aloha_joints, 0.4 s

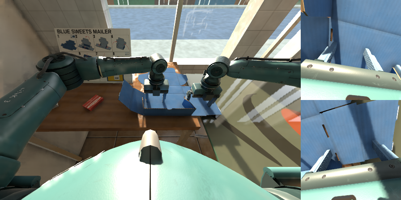R joints 99 54 -109 111 91 -77 56, 428 -241 20, 0 0 -100, -1 -100 0, 110. L joints 87 8 -95 82 88 -85 73, 461 -27 15, 0 0 -100, -1 -100 0, 74. Torso joints 273. Base. Head 0 49. Camera 106 1 419, 66 0 -75, 0 -100 0
[1.519, 0.144, -1.650, 1.426, 1.536, -1.480, 1.274, 0.67, 1.734, 0.949, -1.907, 1.929, 1.588, -1.345, 0.971, 1.00, 0.273, 0.000, 0.000, 0.000, -0.001, 0.851]

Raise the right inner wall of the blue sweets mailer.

[1.497, 0.139, -1.666, 1.411, 1.524, -1.461, 1.266, 0.68, 1.703, 0.998, -1.888, 1.674, 1.665, -1.325, 0.657, 1.00, 0.275, 0.000, 0.000, 0.000, -0.001, 0.851]
